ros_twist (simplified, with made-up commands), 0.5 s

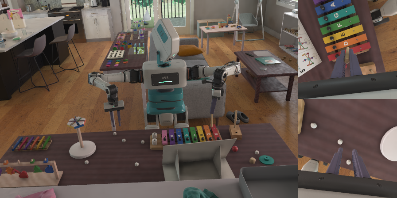R 440 -349 889, 0 0 -100, 19 -98 0, 29. L 470 284 969, -3 -13 -99, -98 18 0, 11. Base. Camera 1961 -49 1830, -89 -4 -45, -1 100 -7

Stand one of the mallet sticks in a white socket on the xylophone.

right_twist: {linear: {x: 0.000, y: 0.000, z: 0.000}, angular: {x: 0.00, y: 0.00, z: 0.00}}
right_gripper: {position: 0.029}
left_twist: {linear: {x: 0.024, y: -0.242, z: 0.002}, angular: {x: 0.01, y: 0.00, z: 0.08}}
left_gripper: {position: 0.000}
cmd_vel: {linear: {x: 0.000, y: 0.000}, angular: {z: 0.000}}
